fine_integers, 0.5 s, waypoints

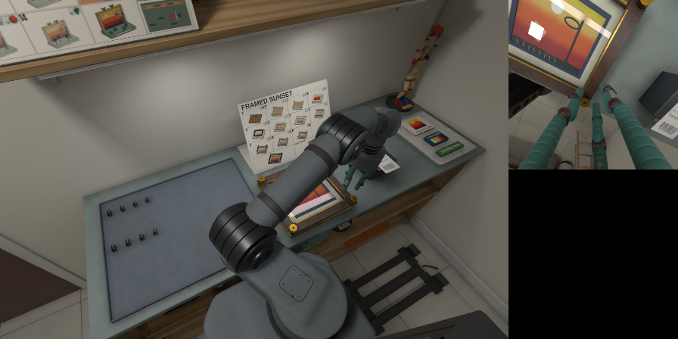R 338 -416 90, 1 -1 -100, 95 -31 1, 40. Base. Head -26 50. Camera 9 136 823, 58 -28 -77, -43 -90 0
33817,-41570,9000,25286,18448,90,3977,0,0,0,-4468,8789

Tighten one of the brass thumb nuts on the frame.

29675,-41593,8180,22445,21974,34,3977,2,-2,-1,-4455,8790
